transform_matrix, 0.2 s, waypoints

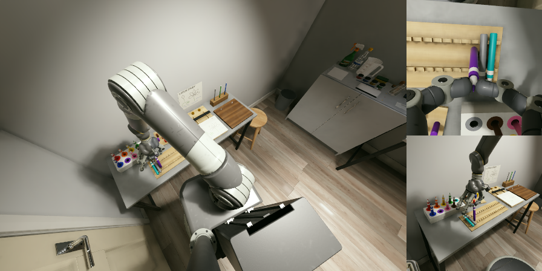R 451 277 874, -17 5 -98, -25 97 9, 3, tips 0 -15 158, 30 104 172, 0 12 160, -30 104 172. Base. Camera 3 129 1704, 48 -21 -85, -40 -92 0
matrix: -0.954 -0.246 -0.174 0.451 -0.257 0.965 0.046 0.277 0.156 0.088 -0.984 0.874; gripper: 0.003; thumb: 0.000 -0.015 0.158; index: 0.030 0.104 0.172; middle: 0.000 0.012 0.160; ring: -0.030 0.104 0.172
base: 0.000 0.000 0.000

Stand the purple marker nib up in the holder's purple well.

matrix: -0.952 -0.250 -0.175 0.451 -0.262 0.964 0.044 0.277 0.157 0.088 -0.984 0.879; gripper: 0.000; thumb: 0.000 -0.013 0.157; index: 0.030 0.105 0.171; middle: 0.000 0.007 0.158; ring: -0.030 0.104 0.171
